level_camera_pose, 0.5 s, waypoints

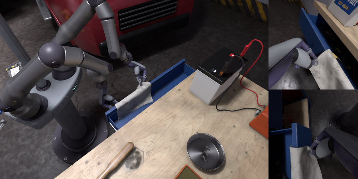R -112 864 514, 81 50 -30, -58 75 -32, 0, tips 16 38 138, 23 55 138, 5 33 82, -11 28 71. L 38 833 673, 15 57 -81, -86 -33 -39, 0, tips 17 -39 138, 23 -55 138, 6 -33 86, -11 -28 70. Camera 1654, -1 80 60, 100 2 0
R472716379581550470442575468000t500500500i500500500m500500500r500500500 L510708418515557419414467461000t500500500i500500500m500500500r500500500

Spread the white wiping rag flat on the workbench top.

R471694380582549471443571459000t502521493i498481491m500499497 L512693415526554420417470453000t501479493i498517492m500501493r500500499
